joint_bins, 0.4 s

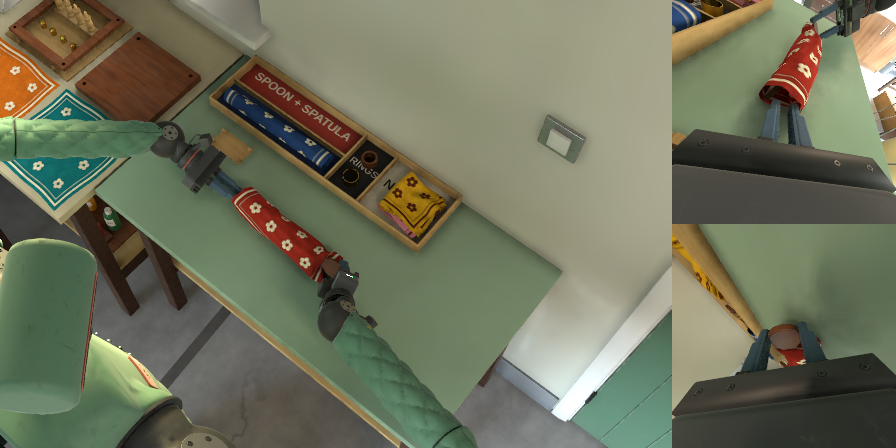R joints 51 48 -90 121 6 -42 -4, 652 -53 37, 62 50 -60, -68 -3 -73, 39. L joints 33 63 -63 100 138 -42 93, 659 275 27, 12 -91 -40, -97 -19 12, 13. Torso joints 735. Base. Camera 16 -562 1809, 36 30 -88, 64 -77 0

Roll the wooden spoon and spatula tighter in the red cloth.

128 128 128 128 128 128 128 70 126 130 131 126 131 124 118 29 128 128 128 128
